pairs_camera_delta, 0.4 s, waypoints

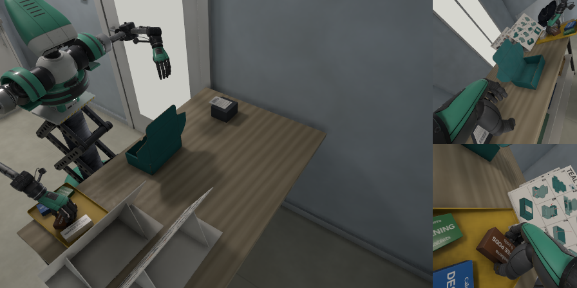R -630 299 1280, 2 86 52, 100 -1 -1, 49, tips 15 14 124, 21 78 125, 4 78 125, -12 78 121, -27 74 109. L -295 -368 1626, 7 83 56, -31 -52 80, 50, tips 14 -15 124, 21 -79 125, 4 -80 125, -13 -80 122, -27 -82 109. Base. Camera 1931, -1 -73 -69

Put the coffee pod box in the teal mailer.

R: position x=-1 y=-14 z=-12 grip=-15 thumb thumb_x=+0 thumb_y=+18 thumb_z=-3 index index_x=+0 index_y=-11 index_z=-2 middle middle_x=+0 middle_y=-6 middle_z=-1 ring ring_x=+0 ring_y=-2 ring_z=-1 little little_x=+0 little_y=+0 little_z=+0 | L: position x=+0 y=+0 z=+0 grip=+1 thumb thumb_x=+0 thumb_y=+0 thumb_z=+0 index index_x=+0 index_y=+0 index_z=+0 middle middle_x=+0 middle_y=+0 middle_z=+0 ring ring_x=+0 ring_y=+0 ring_z=+0 little little_x=+0 little_y=+0 little_z=+0 | base forward=+0 left=+0 turn_left=+0.0
